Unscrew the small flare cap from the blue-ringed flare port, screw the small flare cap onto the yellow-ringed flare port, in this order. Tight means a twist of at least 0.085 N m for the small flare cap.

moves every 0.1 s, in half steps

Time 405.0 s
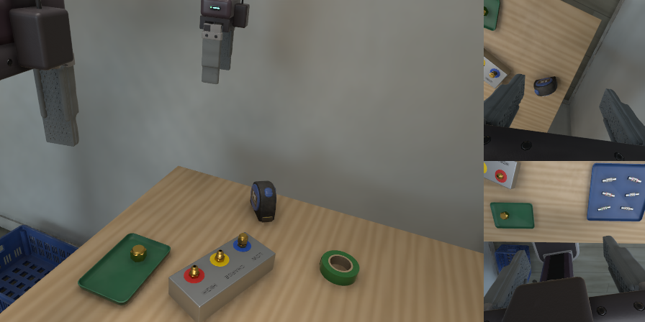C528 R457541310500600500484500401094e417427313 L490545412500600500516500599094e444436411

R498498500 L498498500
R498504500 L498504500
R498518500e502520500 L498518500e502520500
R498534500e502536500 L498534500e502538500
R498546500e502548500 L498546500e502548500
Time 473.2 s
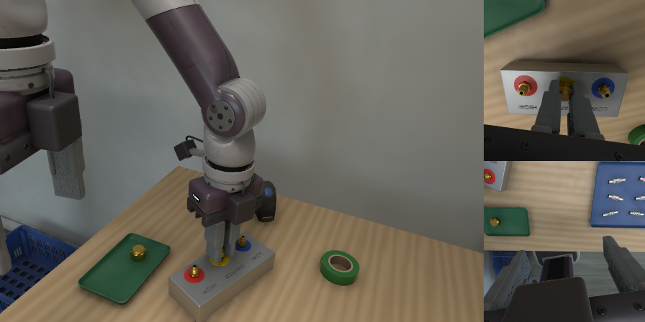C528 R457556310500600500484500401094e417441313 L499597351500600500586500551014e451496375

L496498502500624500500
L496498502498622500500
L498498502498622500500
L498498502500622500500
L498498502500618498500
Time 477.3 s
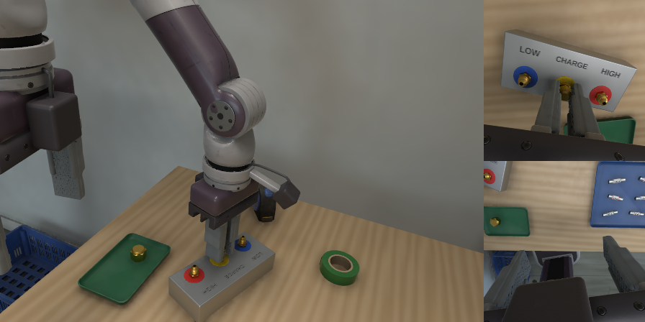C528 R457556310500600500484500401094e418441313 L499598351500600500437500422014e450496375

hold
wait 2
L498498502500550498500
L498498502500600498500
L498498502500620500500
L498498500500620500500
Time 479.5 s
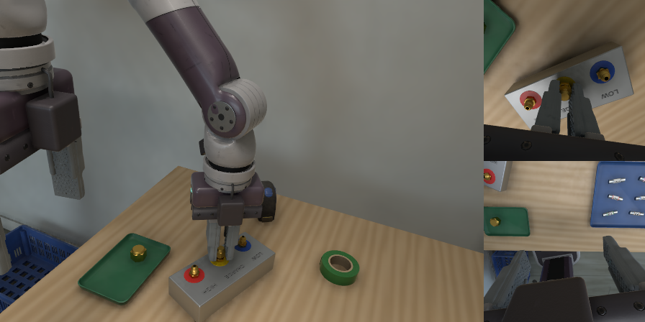C528 R457556310500600500484500401094e417441313 L499598351500600500600500508014e450497375

L498498502500622498500
L498498502500622500500
L498498502498618500500
L498498502498602498500
L498498502500580498500e504496498
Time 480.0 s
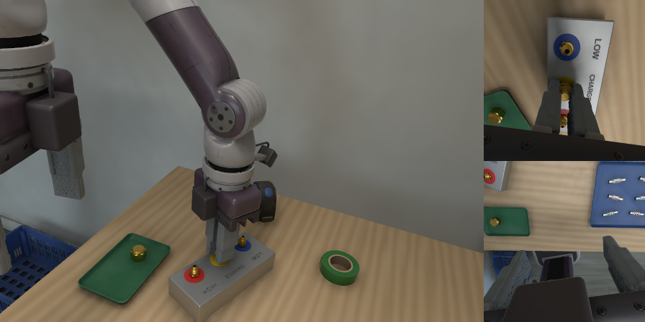C528 R457556310500600500484500401094e418441313 L499598351500600500556500417014e450496375

L498498502500548500500
L498498502500520500512
hold
hold
hold
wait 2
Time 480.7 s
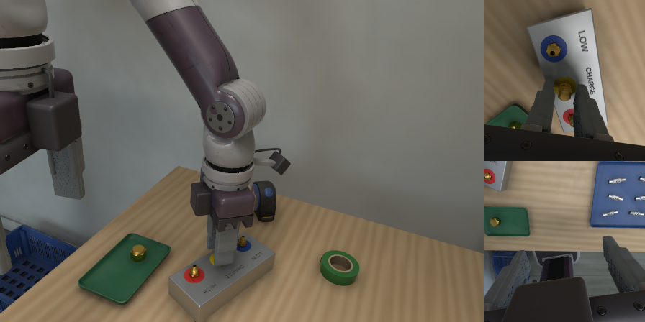C528 R457556310500600500484500401094e418441313 L499598351500600500536500407026e451496375

L498498502500452500500
L498498502500402500500
L500496502500378500500
L498496500500378500500
L498498500500378500500
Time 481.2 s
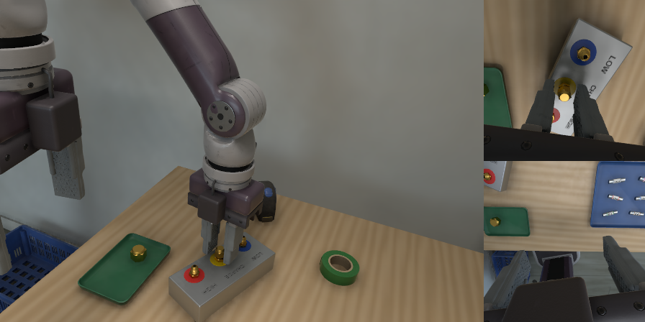C528 R457556310500600500484500401094e418441313 L499598351500600500592500461026e451496375

L498498502500378500500
L498498502500378500500
L498498502500378502500
L498498502500378502500
L498498502500378500500
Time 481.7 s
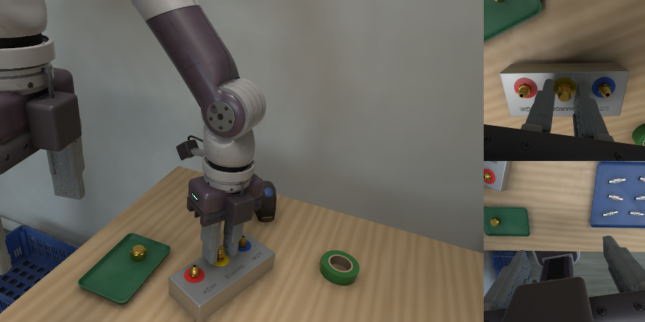C528 R457556310500600500484500401094e418441313 L499598351500600500575500566026e451496375

L498498500500378500500
L498498500500378502500
L498498502500378502500
L498498502500378500500
L498498502500378500500
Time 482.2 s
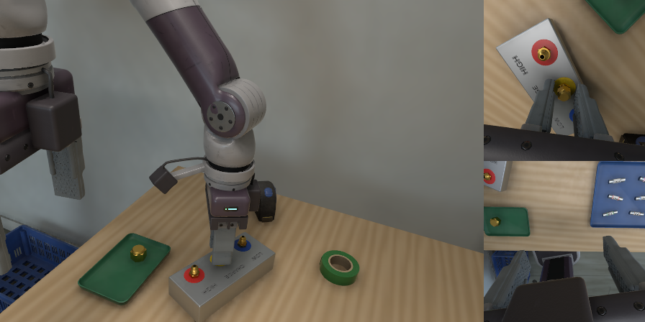C528 R457556310500600500484500401094e418441313 L499598351500600500473500596026e451496375

L498498502500378500500
L498498502500378500500
L498496500500378500500
L498498500500378502500
L498498500500378502500
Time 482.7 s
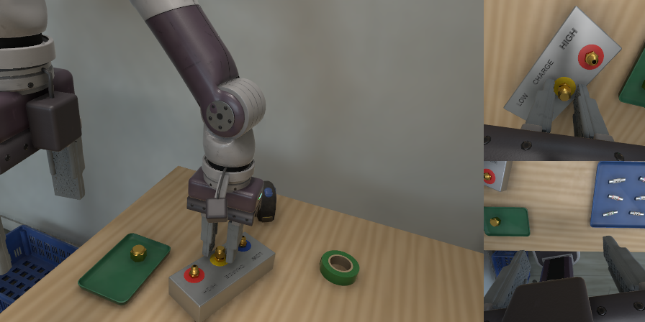C528 R457556310500600500484500401094e418441313 L499598351500600500402500518026e451496375

L498498502500378500500
L498498502502380500500
L498498502500398500500
L498498500500422500500
L498498502500454500500
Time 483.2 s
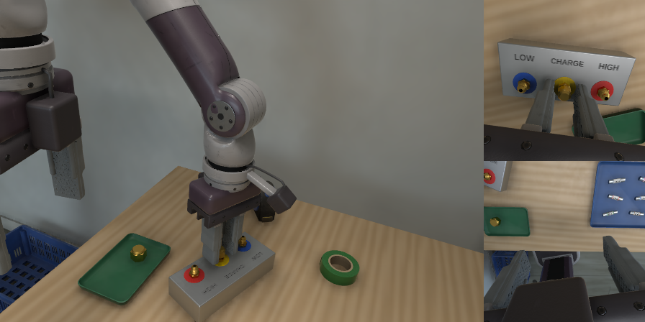C528 R457556310500600500484500401094e418441313 L499598351500600499430499429026e451496375

L498498502500480500474
L498498502500494498500
hold
L498498500500500500500
hold
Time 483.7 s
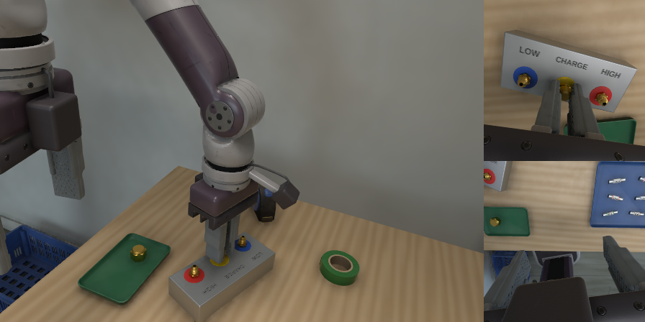C528 R457556310500600500484500401094e418441313 L499598351500600500437500422014e451496375

hold
L498498502500548500500
L498498502500594500500
L498498502500614500500
L498498502500614500500
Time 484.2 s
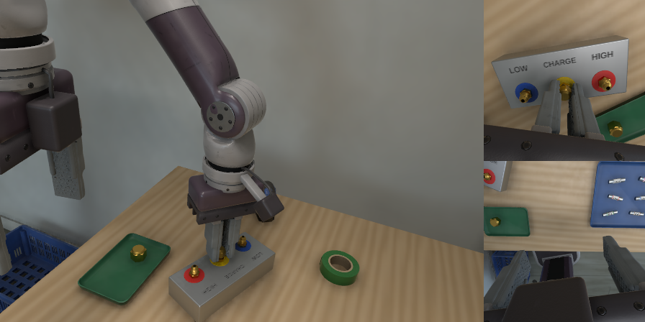C528 R457556310500600500484500401094e418441313 L499598351500600500406500466014e451496375

L498498500498616500500
L498498500498614500500
L498498500500614498500
L498498500500616498500
L498498500498614500500
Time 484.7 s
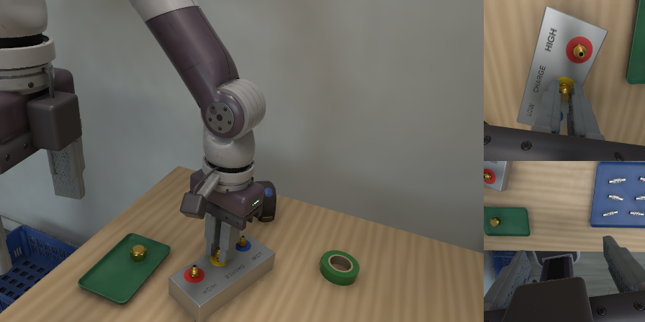C528 R457556310500600500484500401094e418441313 L499598351500600500425500566014e450496375

L498498500498614500500
L498498502500616500500
L498498502500616500500
L498498502500614500500
L498498502500614500500
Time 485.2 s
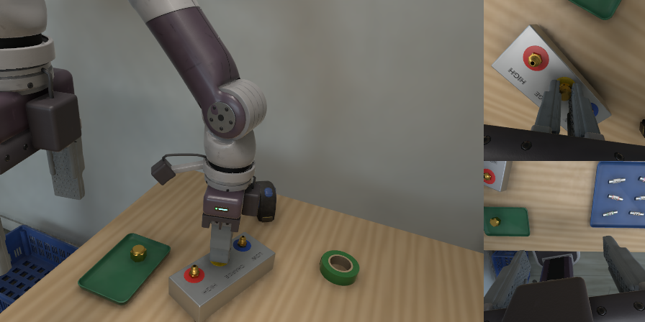C528 R457556310500600500484500401094e418441313 L499598351500600500520500598014e451497375

L498498502498614500500
L498498502498616500500
L498498502500614498500
L498498502500612498500
L498498502500594500500
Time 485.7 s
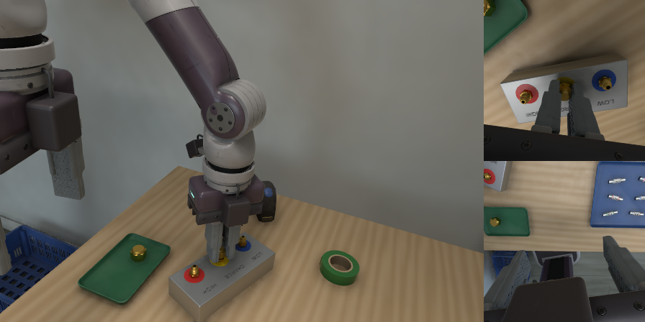C528 R457556310500600500484500401094e418441313 L499598351500600500595500531014e450497375

L498498502500574500500
L498498502498554500500
L498498502498538500500
L498498502500520498500
hold
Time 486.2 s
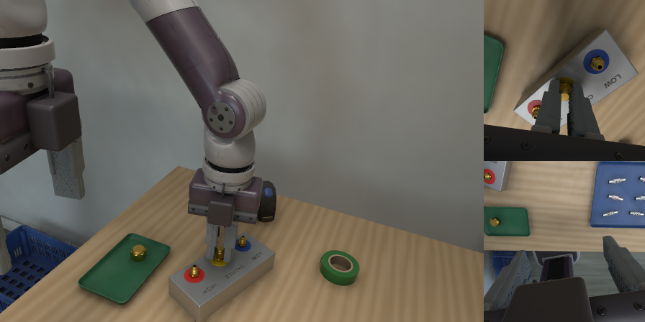C528 R457556310500600500484500401094e418441313 L499598351500600500599500487014e450496375

L498498502500502500500
hold
hold
L498498502500500500522
hold
hold
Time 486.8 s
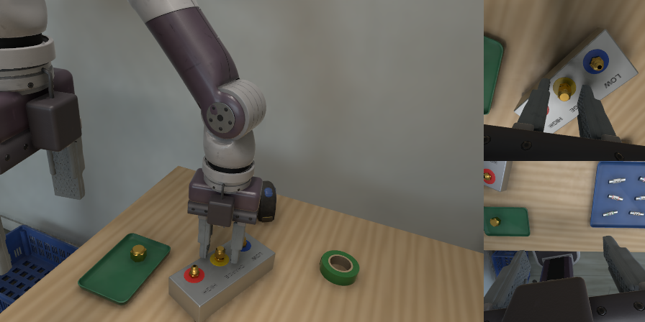C528 R457556310500600500484500401094e418441313 L499598351500600500599500486036e450497375

hold
L498494502
L498482502
L498466502
L498444500
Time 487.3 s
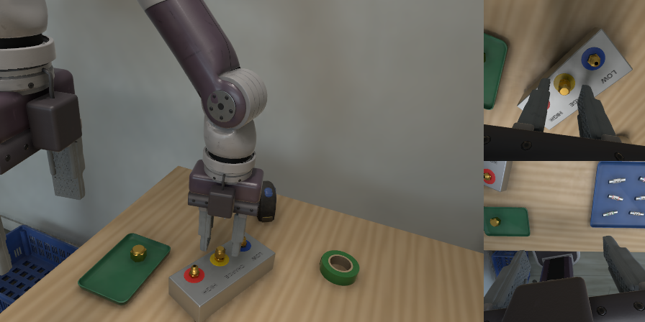C528 R457556310500600500484500401094e418441313 L499593351500600500599500486036e450493375

L498426500
L498412502
L498410502
L498422502
L498444502
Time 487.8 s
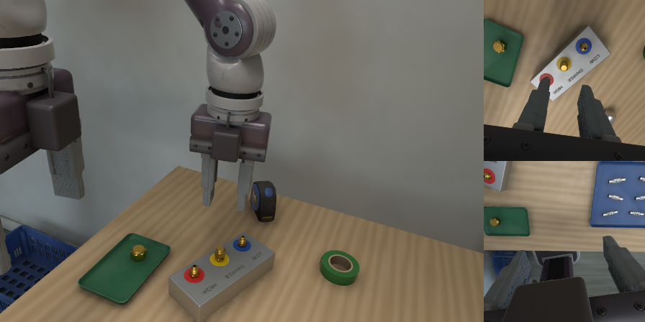C528 R457556310500600500484500401094e418441313 L499573351500600500599499486036e448476376

L498470502
hold
hold
hold
hold
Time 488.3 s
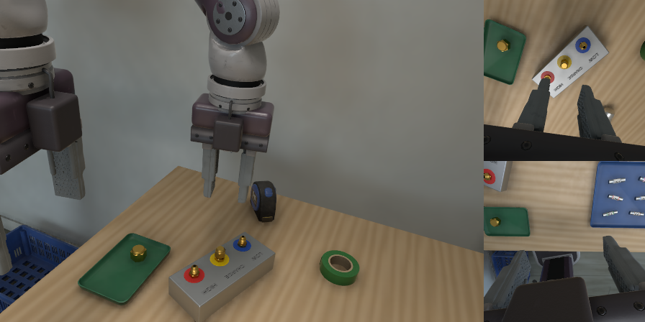C528 R457556310500600500484500401094e418441313 L499570351500600500599500486036e448474376

hold
hold
hold
hold
hold
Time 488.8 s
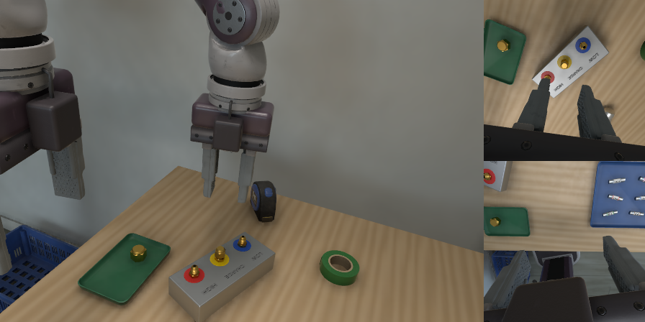C528 R457556310500600500484500401094e418441313 L499570351500600500599500486036e448474376

done
